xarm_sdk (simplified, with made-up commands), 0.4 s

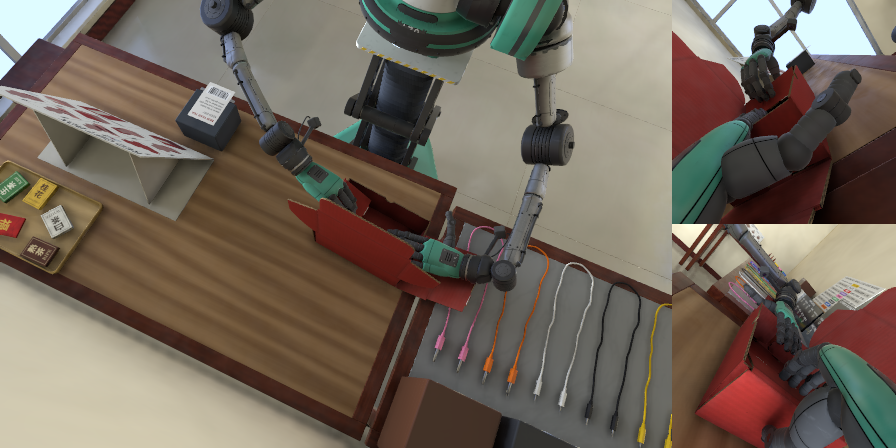R 473 -2 61, 21 40 -89, 13 89 43, 54, tips 15 15 124, 21 83 126, 4 83 125, -13 80 122, -28 82 109. L 483 209 7, 1 -46 -89, -4 89 -46, 90, tips 117 -42 41, 21 -142 99, 4 -153 102, -17 -144 98, -39 -124 83. Base. Camera 822 120 975, -32 -11 -94, -42 91 3
right.set_servo_cartesian([472.6, -1.9, 60.7, 154.3, 8.1, 168.1])
right.set_gripper_position(474)
right.move_thumb(15.1, 14.7, 124.5)
right.move_index(21.0, 83.4, 125.5)
right.move_middle(4.2, 83.0, 125.3)
right.move_ring(-12.6, 79.9, 122.0)
right.move_little(-27.8, 81.6, 109.2)
left.set_servo_cartesian([483.4, 209.2, 7.1, -152.7, -0.2, -177.8])
left.set_gripper_position(800)
left.move_thumb(117.1, -42.1, 41.4)
left.move_index(21.2, -141.7, 98.9)
left.move_middle(4.5, -153.2, 102.1)
left.move_ring(-17.2, -144.3, 97.8)
left.move_little(-39.3, -124.4, 83.5)
base.move(0.0, 0.0, 0.0)

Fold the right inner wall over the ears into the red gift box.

right.set_servo_cartesian([472.6, -4.6, 52.5, 160.9, 8.9, 169.1])
right.set_gripper_position(365)
right.move_thumb(15.3, 21.8, 123.5)
right.move_index(20.9, 76.2, 125.1)
right.move_middle(4.2, 78.0, 124.3)
right.move_ring(-12.6, 75.0, 122.0)
right.move_little(-27.8, 76.8, 109.2)
left.set_servo_cartesian([482.4, 209.0, 2.8, -152.9, -0.8, -177.9])
left.set_gripper_position(810)
left.move_thumb(117.1, -42.1, 40.6)
left.move_index(30.1, -144.8, 94.6)
left.move_ring(-17.1, -144.3, 97.7)
left.move_little(-38.2, -121.6, 86.9)
